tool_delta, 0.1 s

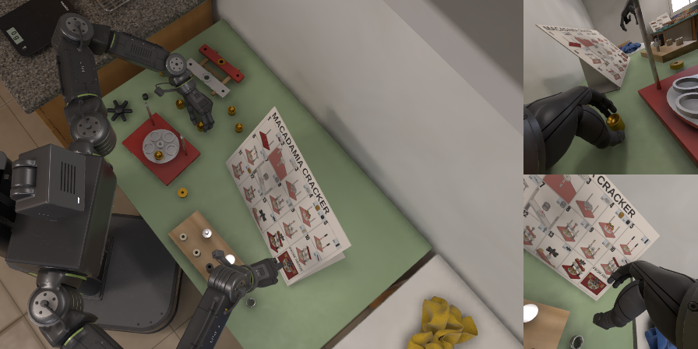R 60 1373 208, 0 100 1, 91 0 41, 54, tips 13 6 104, 20 73 105, 5 73 105, -8 34 55, -18 33 50. L -124 1532 690, 6 90 -42, -79 30 53, 32, tips 14 -18 104, 21 -63 106, 5 -62 106, -8 -35 49, -18 -34 44. Base. Camera 1550, 4 94 33, 100 -4 0

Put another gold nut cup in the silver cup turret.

R500500500500500500499t500500500r500500500l500500499 L500501501500500500521t498516500i500496500m500494500r500500504l500501504 B500500500
